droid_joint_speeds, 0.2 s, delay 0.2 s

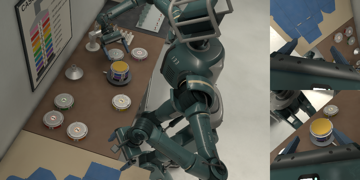R joints 94 61 -116 89 -33 85 -114, 369 -246 880, -49 65 -57, 80 61 0, 110. L joints 121 105 -95 122 -85 94 -132, 335 447 1014, 36 -8 -93, 45 -86 25, 110. Torso joints 334. Base. Camera 344 1127 2141, -4 -67 -74, -100 -3 9

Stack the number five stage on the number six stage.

[0.11, 0.13, -0.04, 0.07, -0.65, -0.07, -0.11, 0.00, 0.00, 0.00, 0.00, 0.00, 0.00, 0.00, 0.00, 0.00, 0.000, 0.000, 0.000, 0.00]
